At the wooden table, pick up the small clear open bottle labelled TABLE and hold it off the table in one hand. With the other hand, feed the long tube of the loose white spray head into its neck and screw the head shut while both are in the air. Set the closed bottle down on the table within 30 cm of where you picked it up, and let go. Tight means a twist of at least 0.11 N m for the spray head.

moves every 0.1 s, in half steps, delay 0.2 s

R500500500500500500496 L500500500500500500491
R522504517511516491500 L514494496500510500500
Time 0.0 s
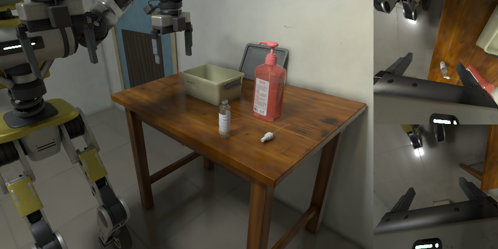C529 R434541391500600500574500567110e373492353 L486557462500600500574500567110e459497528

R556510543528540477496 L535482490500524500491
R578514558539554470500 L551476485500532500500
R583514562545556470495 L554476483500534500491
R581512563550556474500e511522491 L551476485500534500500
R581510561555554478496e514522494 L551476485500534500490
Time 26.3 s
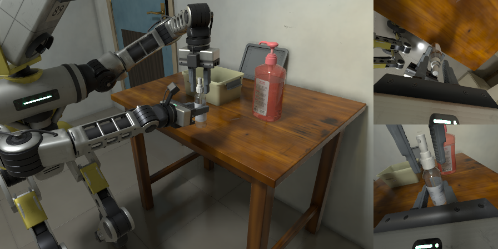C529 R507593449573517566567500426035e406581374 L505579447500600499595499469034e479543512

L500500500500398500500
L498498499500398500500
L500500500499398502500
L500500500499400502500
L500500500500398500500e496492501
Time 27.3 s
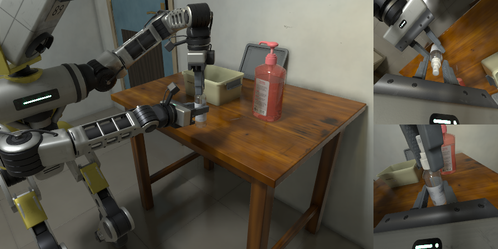C529 R507593449573517566567500426035e406581374 L505579447501600499516501599034e477538512

hold
hold
hold
L500500500500506500500
L500500500500544500500
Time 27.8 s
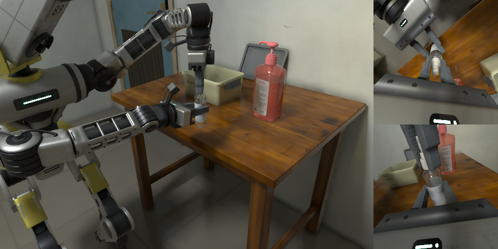C529 R507593449573517566567500426035e406581374 L505579447501600499516501599022e477538512

L500500500500586500500
L500500500500602500500
L500500500500604500500
L500502500500604500500
L500500500501604498500
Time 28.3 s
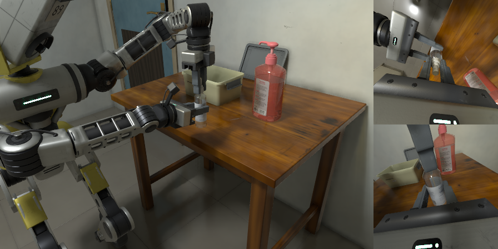C529 R507593449573517566567500426035e406581374 L505579447500600499571500570022e478541512

L500500500499606497500
L500502500498606499500
L503500499501606498500e506514500
L501500498499606497500
L500500500499604497500
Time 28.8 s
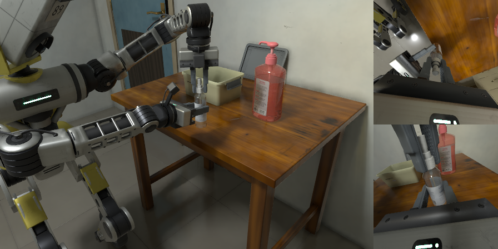C529 R507593449573517566567499426035e406581374 L505579447500600499595500467022e480544512

L500500500499604497500
L501500498498606499500
L501500498498606499500
L500500500498604499500
L500500500498604499500
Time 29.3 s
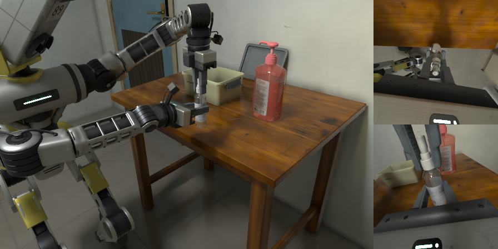C529 R507593449573518566567499426035e406581374 L505579447500600500523500403022e481545512

L501500498496606499500e506516502
L501500498496606499500
L500500500498606499500
L498500499498598499500
L498500499498562499500
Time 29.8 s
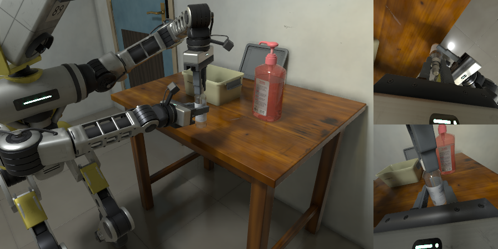C529 R507593449573518565567499425036e406580374 L505580447501600500431500428022e482548511

L500500500
L500500500500508500500
hold
R495500503500496500535
hold
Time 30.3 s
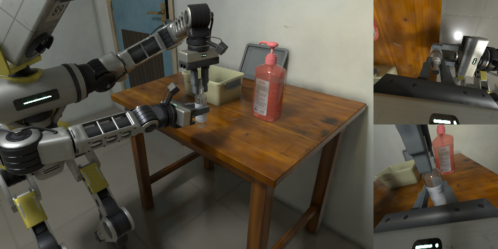C529 R508593448574517565566500425035e406580374 L505580447501600499415500448022e482548512

hold
hold
R499498497 L502500501500496500500
R487494488 L515504507500484500500
R474492477500500500504 L527506515500472500500
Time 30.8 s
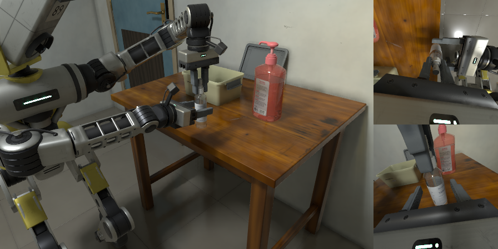C529 R507593448573517566567500426070e406581374 L506580447501600499415500447022e482548512

R465488466 L532508518500466500500
R458486461 L532512518500466500500
R454484458 L529524515500468500500
R455486463 L525534512500472500500
R474492477 L517536507500484500500
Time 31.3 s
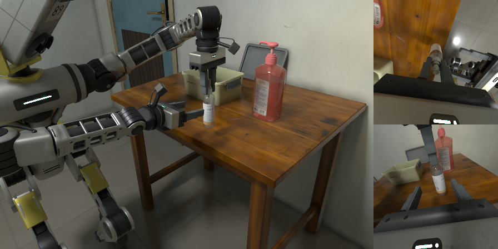C529 R497590439574517566567500425074e399571360 L513583451500600499433499426022e482551513

R492496493500498500503 L507532504500494500500
L500526500
L498520499
L500510500
hold
